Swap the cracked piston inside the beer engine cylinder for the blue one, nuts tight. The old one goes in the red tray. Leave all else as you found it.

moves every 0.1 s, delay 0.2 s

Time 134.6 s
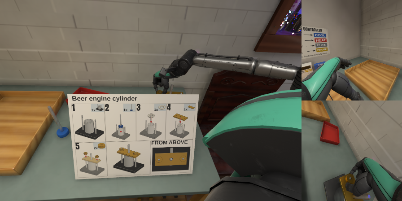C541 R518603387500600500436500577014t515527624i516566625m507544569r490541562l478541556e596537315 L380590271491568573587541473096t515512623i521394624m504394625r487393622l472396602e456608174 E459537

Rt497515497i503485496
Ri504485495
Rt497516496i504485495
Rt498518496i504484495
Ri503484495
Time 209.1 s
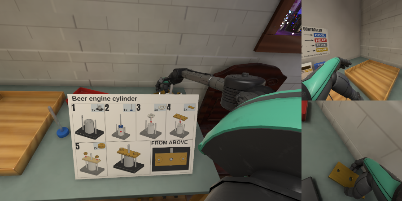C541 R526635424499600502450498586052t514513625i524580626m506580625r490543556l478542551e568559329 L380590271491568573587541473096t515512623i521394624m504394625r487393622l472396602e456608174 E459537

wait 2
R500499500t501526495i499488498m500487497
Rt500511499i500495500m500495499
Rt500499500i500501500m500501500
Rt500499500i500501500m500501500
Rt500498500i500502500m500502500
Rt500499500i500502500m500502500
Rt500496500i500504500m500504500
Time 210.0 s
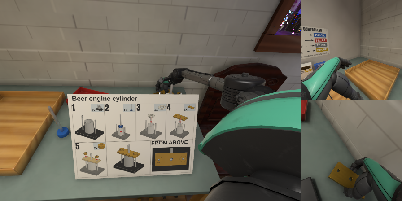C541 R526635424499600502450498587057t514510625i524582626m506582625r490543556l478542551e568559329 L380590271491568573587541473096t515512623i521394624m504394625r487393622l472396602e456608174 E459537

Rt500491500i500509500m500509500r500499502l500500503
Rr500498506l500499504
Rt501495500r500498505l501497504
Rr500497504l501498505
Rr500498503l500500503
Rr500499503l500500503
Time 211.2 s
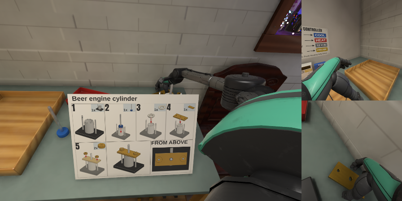C541 R527635424499600502450498586074t515502625i524591626m506591625r490540565l479539559e568559329 L380590271491568573587541473096t515512623i521394624m504394625r487393622l472396602e456608174 E459537

R500455498501499500500r500500501
R501449495
R501448492502499500500
R501448488503499501500
R502449485504499501500
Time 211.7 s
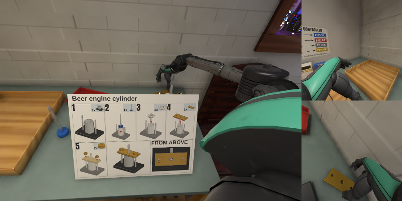C541 R527614423499600503449497586074t515502625i524591626m506591625r490540566l479539560e576551328 L380590271491568573587541473096t515512623i521394624m504394625r487393622l472396602e456608174 E459537

R503453478506498501500
R504459469508497501500
R505467461507496500500
R505474455503495500500
R505484452495495499500
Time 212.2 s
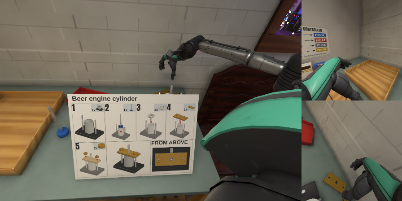C541 R528588409498599516445485583074t515502625i524591626m506591625r490540566l479539560e595536316 L380590271491568573587541473096t515512623i521394624m504394625r487393622l472396602e456608174 E459537

R505492452488495499500e516487479
R504506462487496499500e510494486
R503519474490497499500e505498493
R502529486494498499500
R501531495
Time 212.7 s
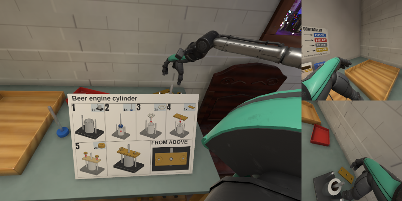C542 R530588389499600505440496580074t515502625i524591626m506591625r490540566l479539560e602531306 L380591270490568573587541473096t515512623i521394624m504394625r487393622l472396602e457610173 E459537

R500529499
R500524500
R500514500
R500506499
hold
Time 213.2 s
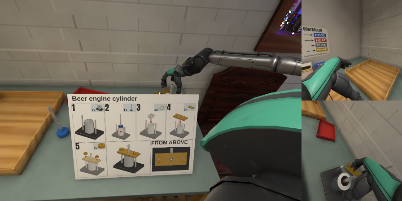C541 R531601387499600501439499579074t515502625i524591626m506591625r490540566l479539560e602531308 L380590271491568573587541473096t515512623i521394624m504394625r487393622l472396602e456608174 E459537

hold
hold
R501509500
R502518500
R501521500
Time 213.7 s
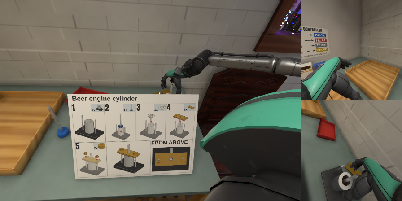C541 R531602387499600501439499579074t515502625i524591626m506591625r490540566l479539560e602531308 L380590271491568573587541473096t515512623i521394624m504394625r487393622l472396602e456608174 E459537

R500517500
R500509500
hold
R500500499
R500500499
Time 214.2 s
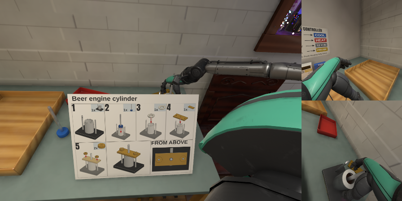C541 R531609387499600501439499579074t515502625i524591626m506591625r490540566l479539560e600532309 L380590271491568573587541473096t515512623i521394624m504394625r487393622l472396602e456608174 E459537

Rt500501500i500499500m500497500
Rt500507500i500493500m500492500
Rt500510500i500489500m500488500
Rt500510500i500489500m500488500
Rt500509500i500489500m500493500
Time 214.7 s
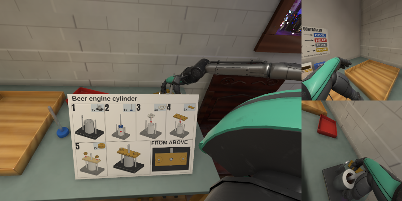C541 R531609386499600501439499579067t515506625i524588626m506587625r490540566l479539560e601532309 L380590271491568573587541473096t515512623i521394624m504394625r487393622l472396602e456608174 E459537

Rt500499500i500500499m500499500
Rt500502500i500499500m500498499r500500499l500500499
Rt500508499i499497499m500495498r500500497l500500497
Rt500511499i499494500m500493499
Rm500493499r500500497
Rt500512498i499492499m500490498r500500497l501500498
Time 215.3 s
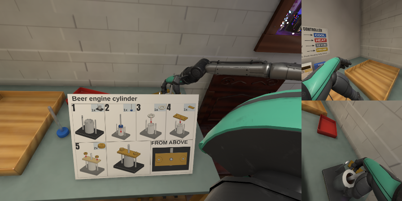C541 R531609387499600501439499579054t515513625i524581625m506582625r490540564l479539558e601532309 L380590271491568573587541473096t515512623i521394624m504394625r487393622l472396602e456608174 E459537

Rm500490498l501501498
Rr500500497l501501498
Rt501511499r500500497l500500498
R501499500
R501498500r500501497l500500498
R501496500
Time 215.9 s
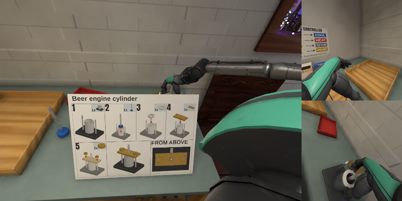C541 R531609387499600501439499579052t515513624i524580625m506581625r491540560l479540554e601532309 L380590271491568573587541473096t515512623i521394624m504394625r487393622l472396602e457608174 E459537

R501495499
R501495499t500510499i500495500m500494499r499501499l500501499
R500495500
R500494500
R500493500t500511499i499494500m500493499r500502499l500501499
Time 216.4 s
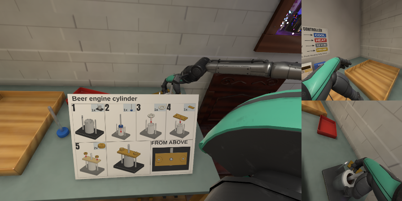C541 R531608387499600501439499579050t516514624i524579625m506580625r491541557l479540552e601532309 L380590271491568573587541473096t515512623i521394624m504394625r487393622l472396602e456608174 E459537

hold
hold
hold
hold
hold
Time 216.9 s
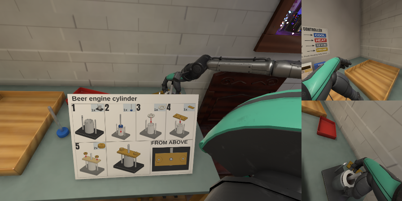C541 R531604390499600501439499579050t516514624i524578626m506579625r490543556l478542551e601530312 L380588276491568573587541473096t515512623i521394624m504394625r487393622l472396602e456606178 E459537

R500500500
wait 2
R500491500
R500481500
R500469501
R500460500
R501452499
R505452495499499500500
